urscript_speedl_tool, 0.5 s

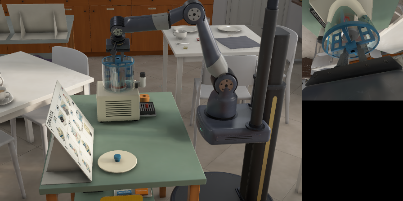R -155 645 1849, -6 86 50, -99 0 -13, 29. Base. Camera 951, 1 43 90, 100 -1 0

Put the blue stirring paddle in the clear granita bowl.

speedl(in_tool([0.005, -0.001, 0.010, 0.00, -0.02, 0.00]), a=5)
rq_move(253)
set_base([0.000, 0.000, 0.000])
